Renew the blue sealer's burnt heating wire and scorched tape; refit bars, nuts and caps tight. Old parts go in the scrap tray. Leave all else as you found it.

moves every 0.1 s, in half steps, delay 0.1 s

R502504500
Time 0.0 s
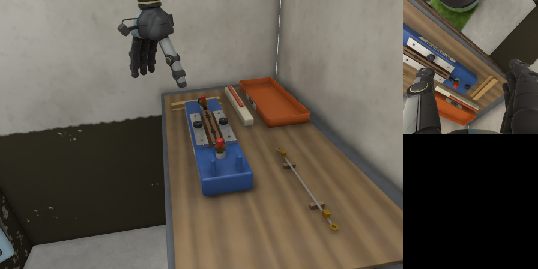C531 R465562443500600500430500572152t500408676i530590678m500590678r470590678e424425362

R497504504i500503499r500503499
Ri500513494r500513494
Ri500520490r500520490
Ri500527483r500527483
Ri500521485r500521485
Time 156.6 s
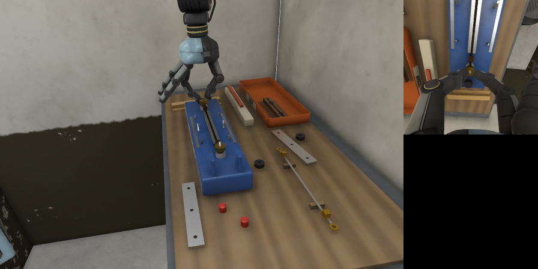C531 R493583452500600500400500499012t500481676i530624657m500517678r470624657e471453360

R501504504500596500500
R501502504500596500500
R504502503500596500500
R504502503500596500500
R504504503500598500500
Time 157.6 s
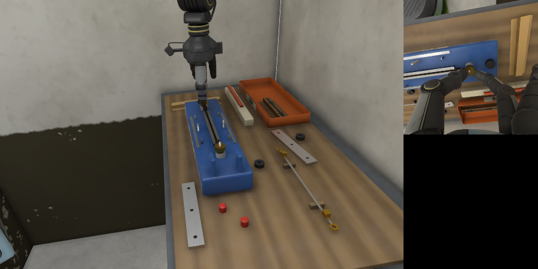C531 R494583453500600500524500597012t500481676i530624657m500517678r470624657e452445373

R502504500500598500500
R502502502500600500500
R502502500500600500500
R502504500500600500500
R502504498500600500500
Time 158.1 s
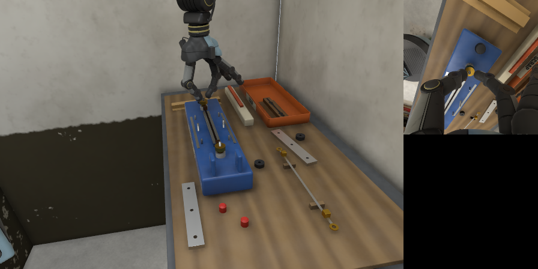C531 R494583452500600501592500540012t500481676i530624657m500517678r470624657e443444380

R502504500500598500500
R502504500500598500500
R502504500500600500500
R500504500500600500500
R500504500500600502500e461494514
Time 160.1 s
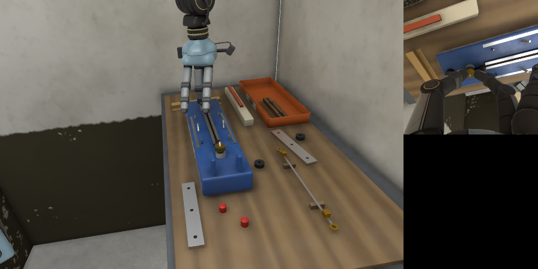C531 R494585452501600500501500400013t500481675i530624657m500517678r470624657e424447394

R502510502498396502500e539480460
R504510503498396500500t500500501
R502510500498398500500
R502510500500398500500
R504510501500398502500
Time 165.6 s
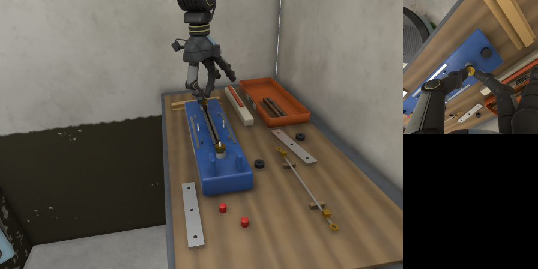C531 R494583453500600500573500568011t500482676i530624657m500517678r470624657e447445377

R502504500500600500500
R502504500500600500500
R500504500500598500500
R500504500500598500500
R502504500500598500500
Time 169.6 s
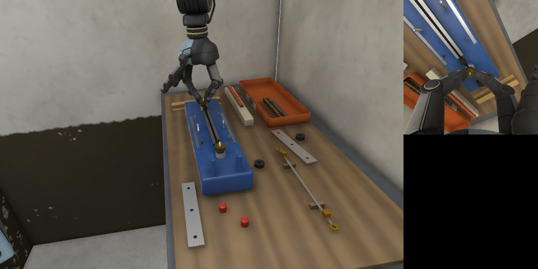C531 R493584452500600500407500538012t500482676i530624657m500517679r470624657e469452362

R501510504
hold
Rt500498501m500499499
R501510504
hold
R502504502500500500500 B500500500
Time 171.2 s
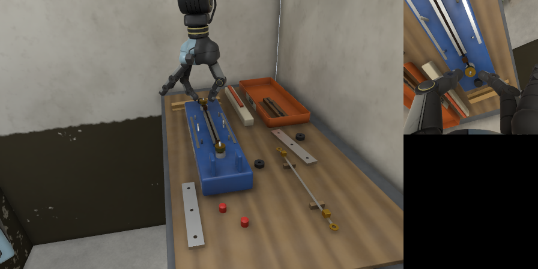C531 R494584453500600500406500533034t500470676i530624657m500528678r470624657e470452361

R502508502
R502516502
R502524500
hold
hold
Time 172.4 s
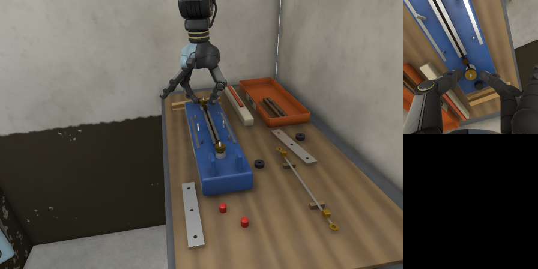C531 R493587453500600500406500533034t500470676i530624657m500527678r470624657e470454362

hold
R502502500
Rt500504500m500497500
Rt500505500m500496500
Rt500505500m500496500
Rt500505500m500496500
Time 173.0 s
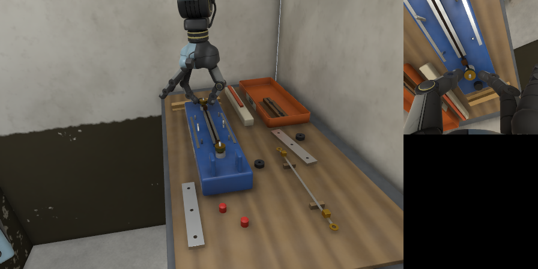C531 R493587452500600500406500533027t500474676i530624657m500525678r470624657e470453362

R502504502t500501500m500496500
Rt500499500m500496500
Rt500499500m500496501
Rm500499500
Rt500506498i500498501m500495498r500499502
Rt500510497i500494505m500489495r500496504
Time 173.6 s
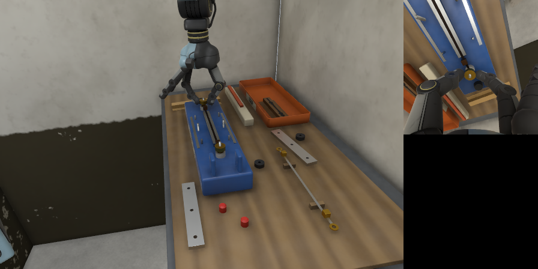C531 R493587452500600500406500533022t500474676i530624657m500520678r470624657e470453362

Rt500513495i500493506m500484493r500493506
Rt500512496i500492506r500493506
R502502502500474500500i500492506m500484494r500492506
R502502502500436500500i500492506r500492506
R502502502500410500500i500492505r500492506
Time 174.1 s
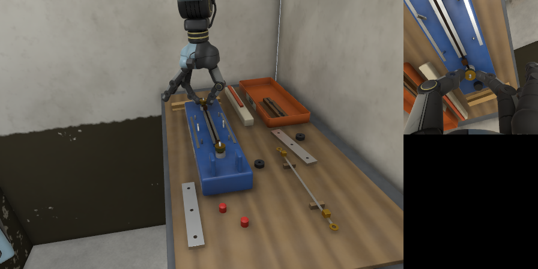C531 R493587452500600500402500520019t500477675i530613666m500519677r470615665e473455361

R502502500500404500500i500492505r500492505
R500504500500404500500i500492505r500492505
R502506500500406500500i500492505r500492504
R502504502500406500500i500492504r500493504
R502502502500418500500i500495502r500493503
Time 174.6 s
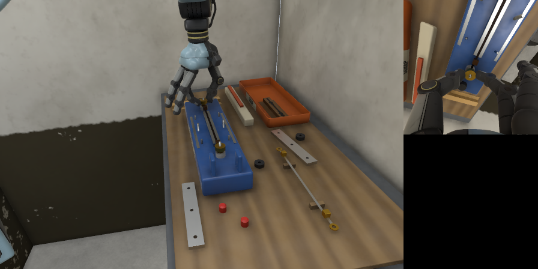C531 R493587452500600500422500437018t500477675i530601674m500519677r470603672e481461355

R502496502500452500500i500497501r500494503
R500494502i500497501r500495502e503492482
Re498488486
hold
hold
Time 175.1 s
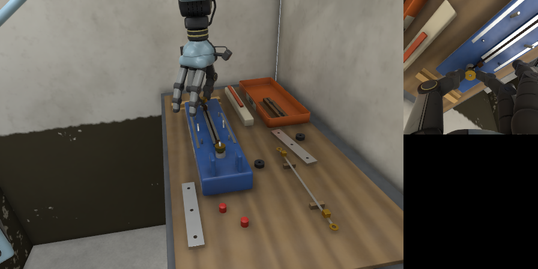C531 R493586452500600500444500417018t500477675i530595676m500519677r470595676e484463353

hold
R502484502
R499464504t500509497m500486495
R490446511500504500500m500487495
R476442524500510500500
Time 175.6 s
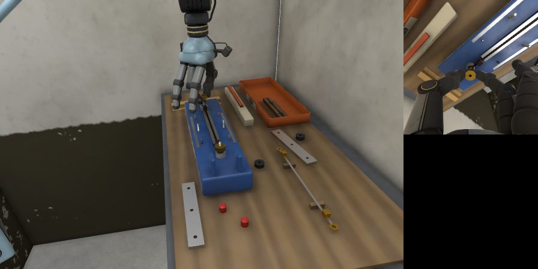C531 R493580452500600500444500417019t500477675i530595676m500519678r470595676e482460351

R449460550500520500500t500508498m500488496
R421490572500528502500
R410522580498532502500
R417544575498530500500t500507498
R441580551500522498500
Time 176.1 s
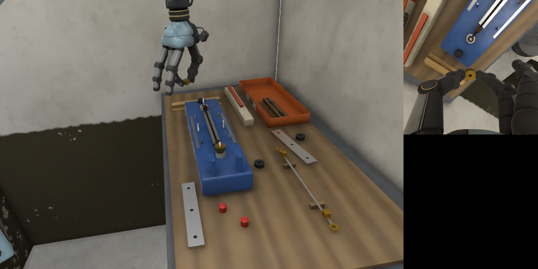C531 R476576468500600499427499432019t500477676i530595676m500519678r470595676e472459368

R469610529502512500500m500489496e501540545
R490620513e515548533
R499608504e514540525
R500576502e506520513
R502544500e501508504
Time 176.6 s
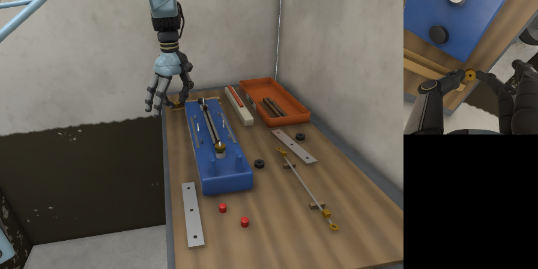C531 R469602473500600499422499438019t500477676i530595676m500519678r470595676e475472378

R502520500e499496496
R502508500e497488493
Re497488495
hold
Rt500505499m500491497
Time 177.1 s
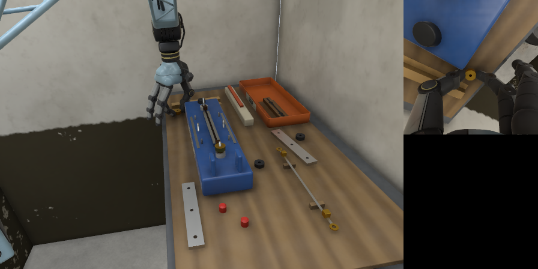C531 R469605474500600500422500438019t500477676i530595676m500519678r470595676e475473379

Rt500502499m500497499
Rt500499500m500501500
hold
Rt500498500m500501500
hold
Rt500496500m500503500
Rt500493500i500510495m500507500r500510495
Rt500492501i500519489m500508500r500519489
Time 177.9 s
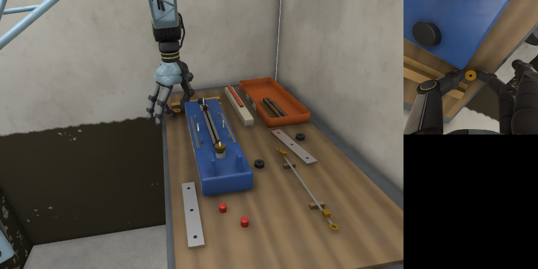C531 R469605473500600500422500438023t500475675i530595676m500522678r470595676e475473379

Rt500492501i500520488m500508500r500520488
Rt500493501i500518488m500506501r500518488
Rt500496501i500513490m500502501r500513490
R502504500t500502500i500507495m500496499r500507495
R502488500t500507499i500498502m500490498r500499501
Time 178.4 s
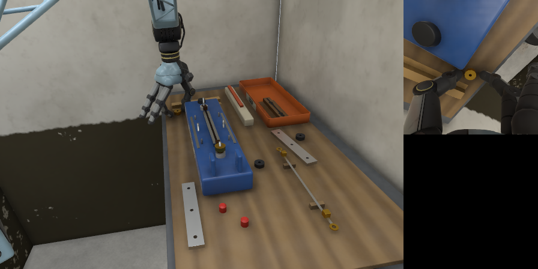C531 R469605473500600500422500438037t500469675i530622659m500529678r470622659e475473379

R502466500t500510498i500493506m500485496r500494505
R502430500t500509498i500490508r500492506
R504404499500504500500t500496501i500505496m500507502r500504496
R509396483498516500500
R516408464498530500500m500510503
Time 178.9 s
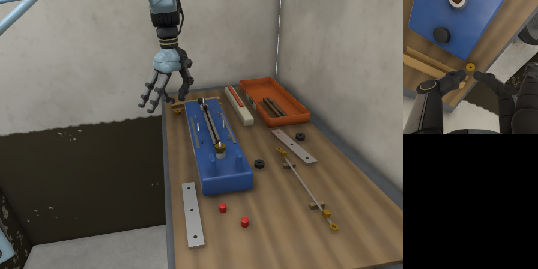C531 R470588473500600501420500440022t500475675i530620661m500521676r470620661e471461372

R526442443500546502500
R533478424500558502500i500503497e483436432
R536500417498564502500e480444436
R536504417498566502500i500503497e473444441
R536502419500566500500e469446444
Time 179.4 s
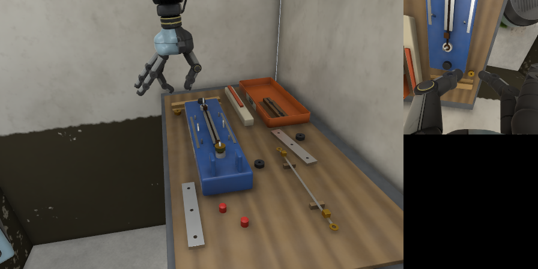C531 R477577454500600500401500484033t500471676i530622659m500527678r470624657e466447357

R538502417500564500500
R536502419498564502500
R536502419498564502500
R536504419498564500500
R536504417500566500500
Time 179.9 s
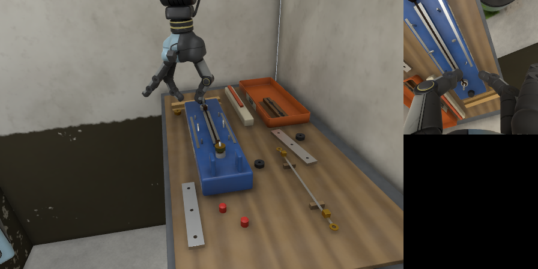C531 R485577432500600500410500543033t500471676i530622659m500527678r470624657e459437346

R534504416500566502500
R534502416498564502500
R536502419498564500500
R536502419498564500500
R536504417500564500500
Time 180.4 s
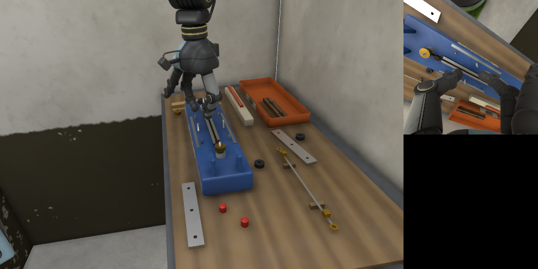C531 R494577409500600500451500587033t500471676i530622659m500527678r470624657e452430337

R536504417500564500500
R533504420498562500500
R530506428498558502500
R522518451500540502500
R514530474500520500500
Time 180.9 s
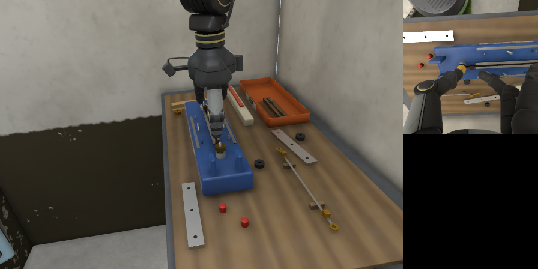C531 R502578388500600501505499600033t500471676i530622659m500527678r470624657e449426332

R506526491498508500500
hold
hold
hold
R502510502500532500500t500501500i500503497m500499500
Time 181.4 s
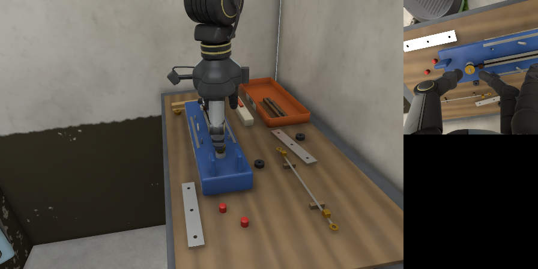C531 R503581386500600500511500599033t500471676i530622659m500527678r470625657e450427333

R504518503500564500500t500504500m500495500
R504518503500578500500t500508500m500492500
R502512502500574500500t500504500i500503497m500499500
R502504500500548500500t500504499i500502498m500494498r500498502
R502502502t500500501i500503497m500499500r500501500
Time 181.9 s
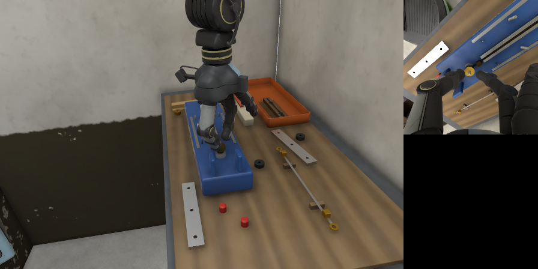C531 R503584386500600501562500578023t500476675i530621660m500522678r470625657e448428339

R502504502t500504501m500496501
R502506502
R502512502t500502499m500497499r500499500
R502518502500494500500t500508497i500502498m500488496r500498502
R500516502500458500500t500503499i500504496m500497499r500502498
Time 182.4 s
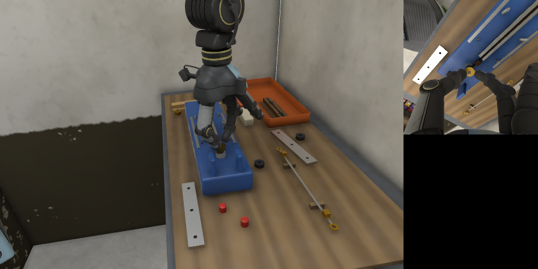C531 R504585386500600501564500577014t500480676i530620661m500517677r470622660e449428340

R499510504500420500500t500505499i500503498m500495498r500501499
R500510502500400500500i500502499m500495498r500499500
R500510502500396500500t500505499i500499500m500494498r500498502e520500455
R500510502500394500500t500506499i500497503m500493498r500499501e522502453
R500510502500394500500t500506498i500497503m500492497r500499500e520504455
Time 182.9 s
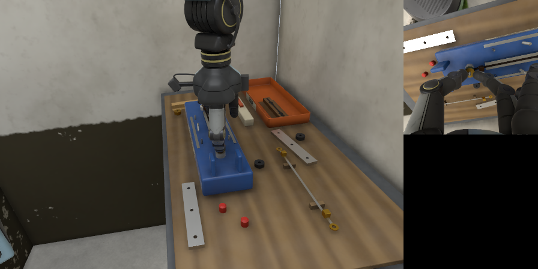C531 R503585386500600500493500600010t500481675i530618663m500514676r470617664e455430331

R500510502500396500500t500507498i500498501m500491497r500499501
R500512502500396500500t500508497i500497502m500490496r500497502
R500512500500396500500i500498501m500490497r500494504
R500512500500396500500t500507498i500500499m500489496r500495503
R500512500500396502500t500507498i500501500m500488496r500499501
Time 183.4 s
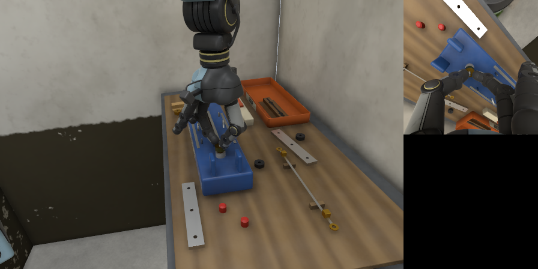C531 R503585386501600500415501552006t500484674i530609669m500513676r470609670e461432321

R500512500500394502500i500501499r500502499
R502512500500396502500t500506498i500501499m500490496
R502512500500398500500t500505499i500497502m500491497r500500499
R502508500500412500500t500503499i500495503m500493498r500499500
R502500500500448500500m500494498r500498501
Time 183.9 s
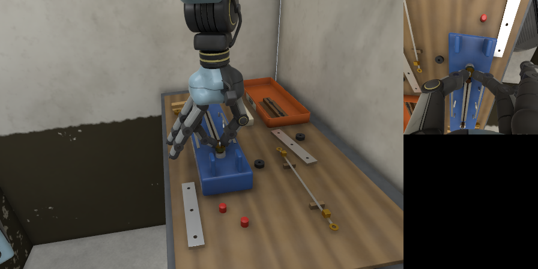C531 R502585385500600500407500462005t500484674i530608670m500513676r470607670e469438311

R502494502t500502500m500496499r500493504
Rt500501500i500498501m500497499r500494503
Rt500497502i500514490m500504502r500515489
Rm500506502r500517488
Rt500496502i500515489r500516489
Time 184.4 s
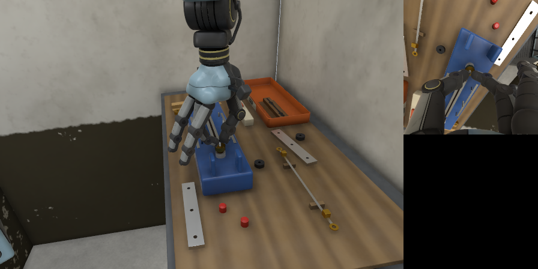C531 R503584385500600500414500449007t500483675i530610668m500514677r470611667e469438309

R502502502500512500500t500498500i500511491r500510492
R502502502500548500500
R502502502500582500500t500500499
R501504504500598500500r500503498e463472528
R501504504500600500500
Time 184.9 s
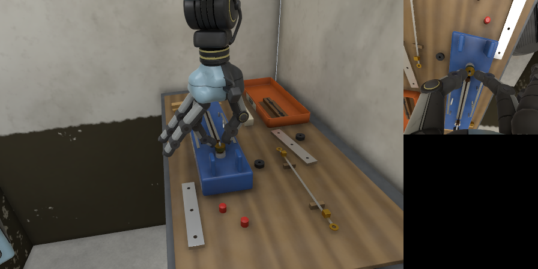C531 R502584386500600500401500489012t500481676i530624657m500517678r470623659e465434315

R502504502500600502500r500502498
R501502504500600502500r500501499
R503502505500600500500
R504504503500600500500
R504502503500600500500
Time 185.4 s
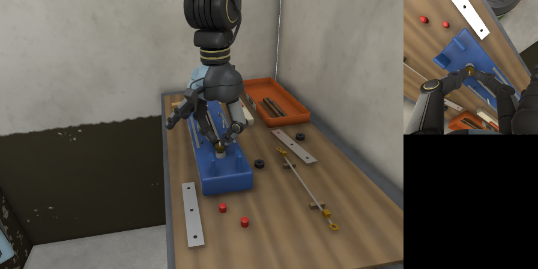C531 R503584386500600500432500573012t500481675i530624657m500517678r470625657e458430325

R504502503500598500500
R504502503500598500500
R504504503500600500500
R504504501500600500500
R502504500500598500500
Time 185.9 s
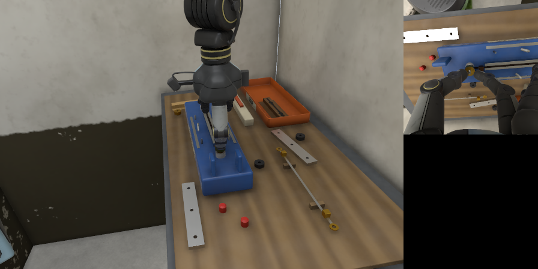C531 R503584386500600501518499598012t500481675i530624657m500517678r470625657e451428335

R502502500500598500500
R504502503500600502500
R504504503500600502500
R502504500500598500500
R500502498498598500500
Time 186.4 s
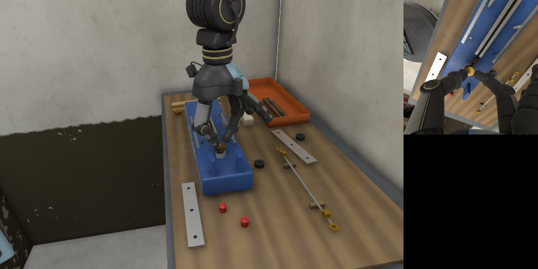C531 R504584386500600501589500545012t500481675i530624657m500517678r470625657e446427343

R500502498498600500500e471490517
R502504500500600500500
R502504500500598500500
R500504500500598500500
R500504502500600500500
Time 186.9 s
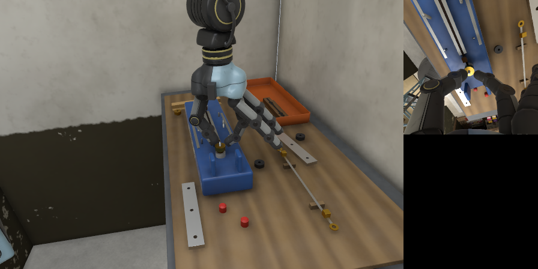C531 R504584385500600500590500456012t500481675i530624657m500517678r470625657e441427351

R500504500500600500500
R500502500498600500500
R500502502498598500500
R500502502500598500500
R500504500500600500500
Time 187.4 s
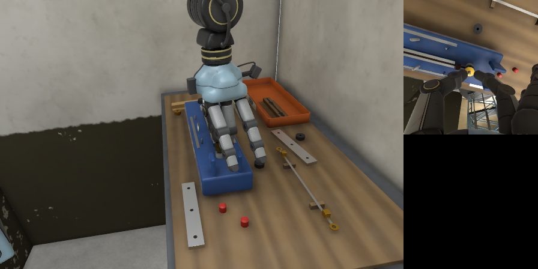C531 R503584385500600500519500402012t500481675i530624657m500517678r470625657e435428360

R500504502500600500500
R499504504500598500500
R500504502498598500500e470500521
R500504502498598500500
R499508504500574500500
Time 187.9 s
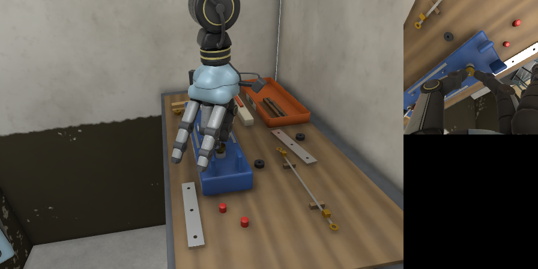C531 R503584385500600500433500426012t500481675i530624657m500517678r470625657e429430369

R500518502500534500500
R502518500500482500500
R504512501500434500500
R502508498498406500500
R502508500498398500500t500499501
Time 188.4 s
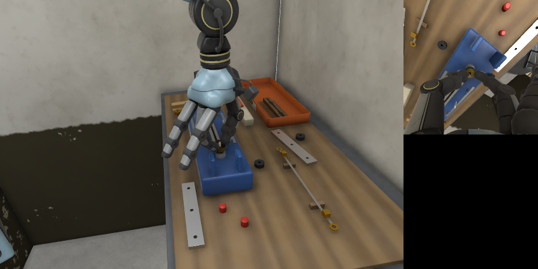C531 R503585385500600500437500422012t500482675i530624657m500517678r470625657e431430367

R502508502500396502500m500499500
R502508502500396502500
R502508500500398502500
R500508502498398500500t500500502
R502508502498398500500m500499500
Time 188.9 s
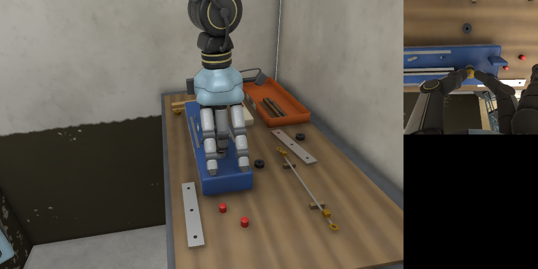C531 R504585385500600500524500403012t500481675i530624657m500517678r470625657e437428358

R502508502498396500500
R502510500500396502500t500499501
R502510500500398502500
R502510500498398500500m500499500
R502510500498420500500
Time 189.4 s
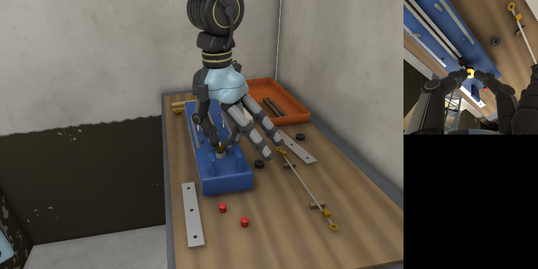C531 R504585386500600501592500461012t500481676i530624657m500517678r470625657e443428349

R502510498500460500500
R502510498
hold
R502504502500500500500
hold
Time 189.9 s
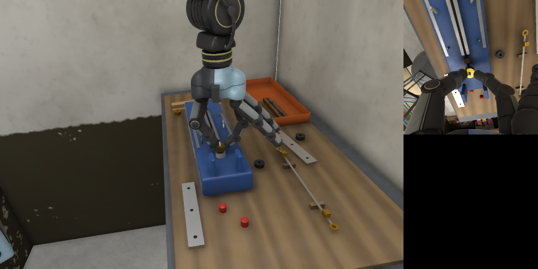C531 R504585386500600501599500487012t500481676i530624657m500516678r470625657e444428347

Rm500501500
hold
Rt500500499
R502506500500496500500
R502510500498476500500
R502512500498450500500m500499500
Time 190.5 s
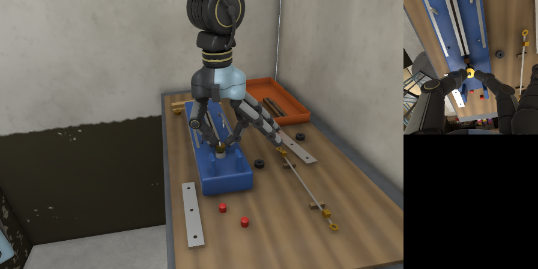C531 R504585386500600501599500489013t500481676i530624657m500517678r470625657e445428347

R502512498498424500500
R502510500498406498500
R502510500500398498500t500500501
R502510502500398500500
R504510501500398500500m500499499
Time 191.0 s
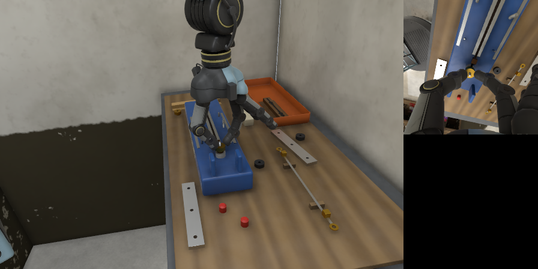C531 R503585386500600500580500560013t500481675i530624657m500517679r470625657e449428340

R504510503500398500500
R502510502500398498500
R502510502500396498500m500498499
R502510502500396500500t500499501
R502510502500398500500
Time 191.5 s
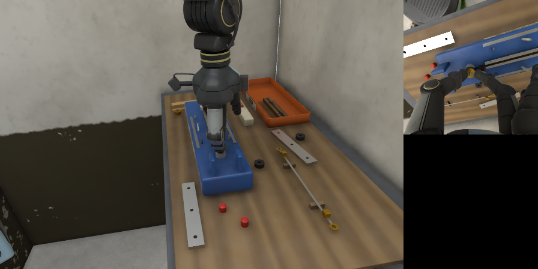C531 R503585386500600500500500600012t500482675i530624657m500518678r470625657e455429332

R502510502500398500500t500499502
R502510502502398500500m500497500e523506449
R502510502502398500500e525508447
R502512500502398500500e523510449
R500512502500396500500t500498501e522512451
